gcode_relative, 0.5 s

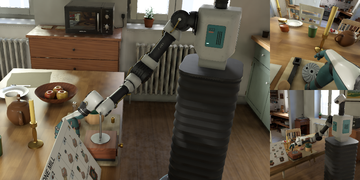R 493 -591 74, 42 6 -91, 14 -99 0, 91, tips 15 -6 124, 24 100 126, 6 100 125, -10 40 66, -21 39 60. Base. Camera 1574 87 902, -87 -28 -41, -33 94 4

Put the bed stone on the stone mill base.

G91 G1 X-0.2 Y-0.8 Z-16.3 A0.0 B-0.5 C-0.5 S90.9
